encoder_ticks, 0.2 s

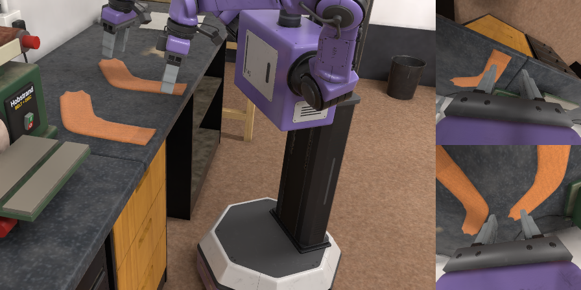R joints 135 32 65 96 78 111 -117, 506 -150 428, 18 -15 -97, 70 71 1, 50. L joints 163 31 45 115 -20 -79 59, 425 112 429, 22 -6 -97, 31 95 1, 50. Torso joints 542. Base. Camera 700 1095 876, -33 -79 -52, -93 36 5
3586,2417,2793,3137,2932,3311,721,50,3904,2396,2562,3359,1816,1152,2718,50,542,0,0,2048

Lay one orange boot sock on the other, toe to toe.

3475,2414,2778,3031,2932,3266,891,50,3742,2352,2606,3296,1763,1159,2664,50,542,0,0,2048
